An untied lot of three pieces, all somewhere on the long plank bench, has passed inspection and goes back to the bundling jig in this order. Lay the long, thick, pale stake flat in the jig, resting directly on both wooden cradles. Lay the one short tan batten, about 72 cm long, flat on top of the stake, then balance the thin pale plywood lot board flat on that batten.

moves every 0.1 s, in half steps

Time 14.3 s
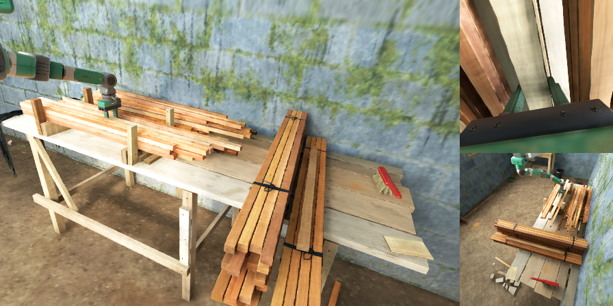C527 R354643590500600500458500409045e318560515

R500502502
R500504500
hold
R500504498
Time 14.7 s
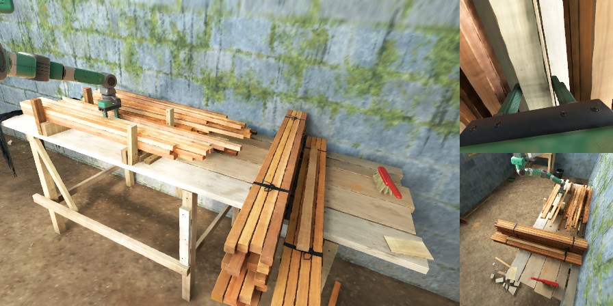C527 R354644590500600500458500409059e318560515

hold
R502498500
R502488498
R500474500
R498454500
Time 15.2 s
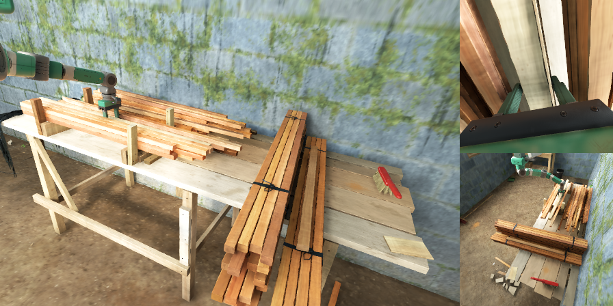C527 R354642590500600500458500409059e317559515

R500432500
R500414500
R500404502e480444503
R500398502e482440501
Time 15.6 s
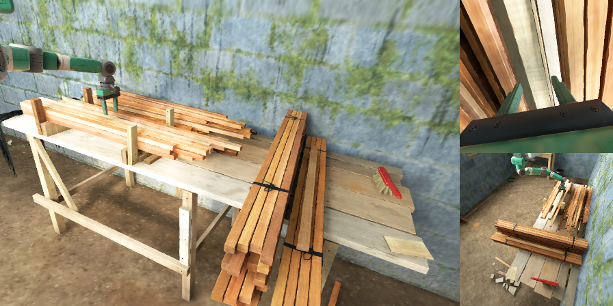C527 R354626590500600500458500409059e313551516

R500398500e484442498
R500408498
R500424500
R500446500
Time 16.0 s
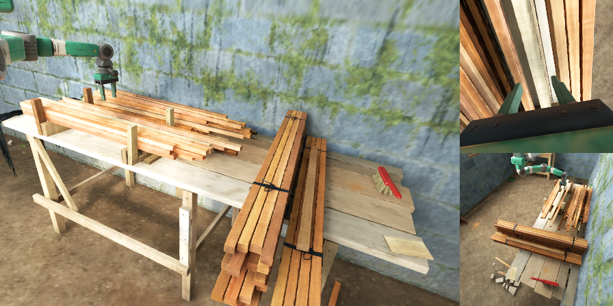C527 R354607590500600500458500409059e310541516

R500466500
R500484500
R500496500
hold
